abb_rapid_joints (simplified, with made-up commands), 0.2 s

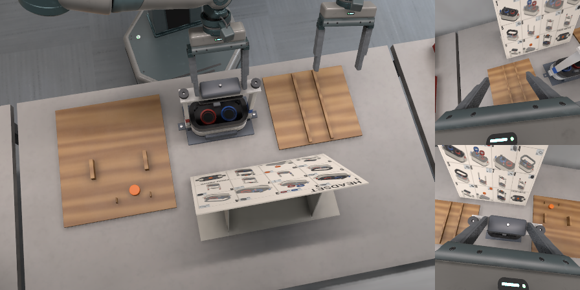R joints 113 21 -110 114 -104 78 106, 629 -69 242, 48 -9 -88, -19 -98 0, 114. L joints 117 52 -124 118 68 -48 -122, 667 257 221, 55 -18 -82, -30 -95 0, 105. Torso joints 695. Camera 1052 -258 1218, -27 12 -95, 35 94 2
T_ROB_R: MoveAbsJ [112.6,21.3,-110.1,114.4,-104.4,77.6,106.0], v10, fine, tool0;
T_ROB_R: g_MoveTo 113.5;
T_ROB_L: MoveAbsJ [117.2,52.4,-124.4,118.2,68.2,-48.3,-122.1], v10, fine, tool0;
T_ROB_L: g_MoveTo 105.1;
Set_torso [694.6];

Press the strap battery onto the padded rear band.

T_ROB_R: MoveAbsJ [112.6,21.3,-110.1,114.6,-104.4,77.6,106.1], v10, fine, tool0;
T_ROB_R: g_MoveTo 113.3;
T_ROB_L: MoveAbsJ [117.3,52.5,-124.4,118.4,68.1,-48.4,-122.0], v10, fine, tool0;
